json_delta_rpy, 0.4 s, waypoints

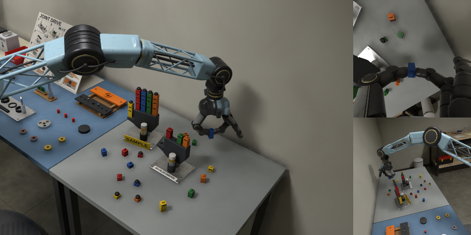R 966 -121 118, 6 -1 -100, 99 -13 6, 11, tips 0 -20 157, 30 107 170, 0 15 159, -30 108 170. Base. Camera 399 -1164 1022, 30 76 -58, 94 -32 7

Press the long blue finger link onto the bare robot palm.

{"arm": {"position": {"x": -76.7, "y": -6.8, "z": 69.1}, "rotation": {"roll": 0.1, "pitch": 0.3, "yaw": 20.2}, "grip": 0.00, "thumb": {"thumb_x": 0.0, "thumb_y": 13.4, "thumb_z": -7.0}, "index": {"index_x": 0.0, "index_y": -8.0, "index_z": 5.0}, "middle": {"middle_x": 0.0, "middle_y": -21.5, "middle_z": -13.6}, "ring": {"ring_x": 0.0, "ring_y": -10.0, "ring_z": 5.3}}}
